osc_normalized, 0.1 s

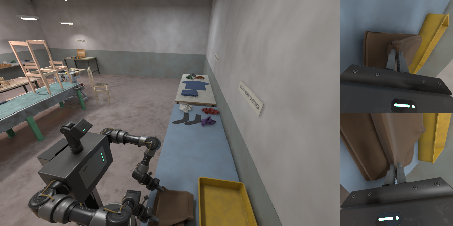R 561 -77 86, 73 6 -68, 68 6 73, 7. L 543 131 86, 73 6 -68, 68 6 73, 7. Base. Camera 723 -504 1180, -17 85 -50, 98 21 2

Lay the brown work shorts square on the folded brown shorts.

[-0.027, -0.002, -0.028, 0.001, -0.004, -0.006, 0.92, -0.025, -0.002, -0.025, -0.001, -0.011, 0.006, 0.92, 0.000, 0.000, 0.000]
